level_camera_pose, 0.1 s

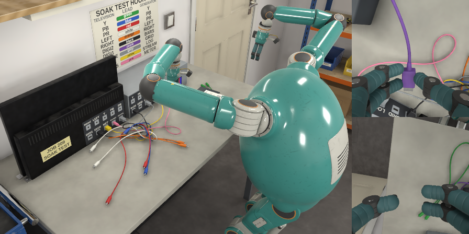R 409 734 1571, -10 99 5, -42 1 -91, 26, tips 0 -22 130, 12 21 131, -12 21 130. L -10 797 1309, -1 100 2, -15 2 -99, 12, tips 0 13 144, 12 -17 147, -12 -17 147. Base. Camera 1785, 0 57 82, 100 -1 0
R602683643490599505458501409026t500500500i500500500m500500500 L497699577499600502485502401012t500500500i500500500m500500500 B500500500

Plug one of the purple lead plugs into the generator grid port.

R602683643491599505458501409026 L482702578499600504457503410000t500486494i500512496m500511496
